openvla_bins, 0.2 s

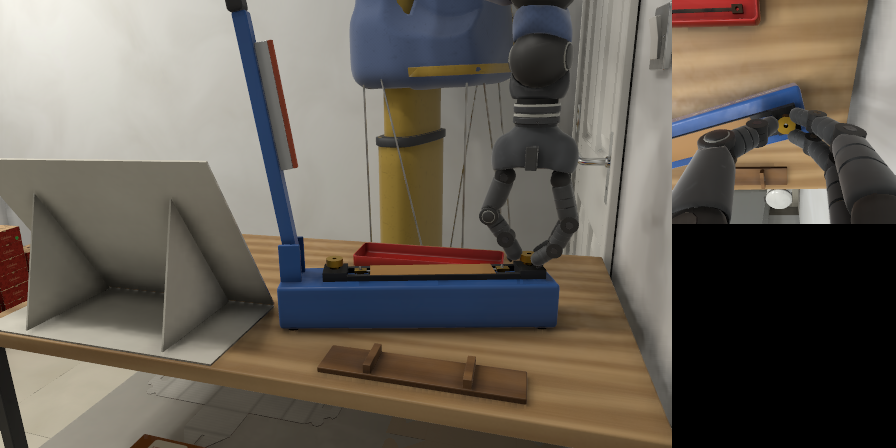R 278 35 753, 4 96 27, 91 8 -40, 13, tips 0 -19 176, 15 17 178, -15 16 178. Base. Camera 356, -4 -96 -27

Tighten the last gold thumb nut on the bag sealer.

129 128 129 130 199 147 0 128 128 128 128 128 128 128 128 128 128 128 128
